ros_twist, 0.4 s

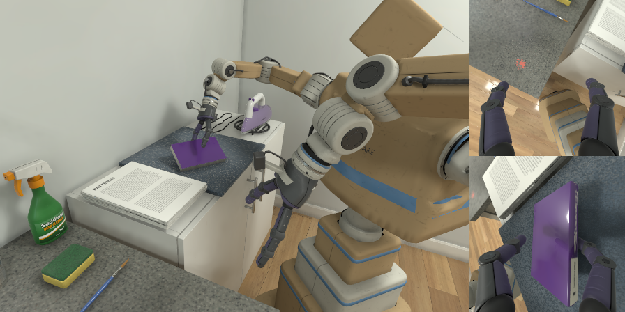R 407 -431 83, 39 47 -79, 18 -88 -43, 79, tips 0 -44 146, 0 52 145. L 449 140 178, 41 -22 -88, -27 -96 12, 126, tips 0 75 146, 0 -74 147. Camera 655 513 533, -34 -82 -45, -93 36 5

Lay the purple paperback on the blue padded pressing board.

right_twist: {linear: {x: 0.003, y: -0.001, z: -0.037}, angular: {x: -0.14, y: 0.17, z: 0.03}}
right_gripper: {position: 0.087}
right_thumb: {thumb_x: 0.000, thumb_y: -0.013, thumb_z: 0.000}
right_index: {index_x: 0.000, index_y: 0.005, index_z: 0.001}
left_twist: {linear: {x: -0.002, y: -0.181, z: -0.082}, angular: {x: -0.25, y: -0.59, z: -0.33}}
left_gripper: {position: 0.126}
left_thumb: {thumb_x: 0.000, thumb_y: 0.000, thumb_z: 0.000}
left_index: {index_x: 0.000, index_y: 0.000, index_z: 0.000}
